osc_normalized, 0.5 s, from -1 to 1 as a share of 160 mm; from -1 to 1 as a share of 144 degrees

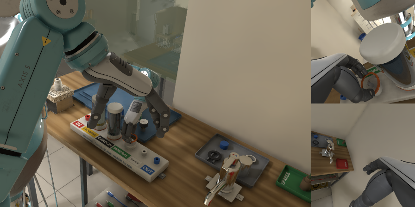R 418 -302 466, 0 0 -100, 100 -1 0, 96, tips 15 -12 123, 21 106 124, 4 106 125. L 428 145 82, 0 0 -100, 34 94 0, 39, tips 16 -20 124, 24 -73 125, 6 -75 125. Base. Camera 425 -706 771, 8 84 -53, 99 -3 10

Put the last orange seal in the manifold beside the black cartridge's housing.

[0.000, 0.000, 0.000, 0.000, 0.000, 0.000, -1.00, 0.000, 0.000, 0.000, 0.000, 0.000, 0.000, 0.000, 0.000, 0.000, 0.000, 0.000, -0.048, 0.000, 0.000, 0.000, 0.50, 0.000, 0.000, 0.000, 0.000, 0.000, 0.000, 0.000, 0.000, 0.000, 0.000, 0.000, 0.000]
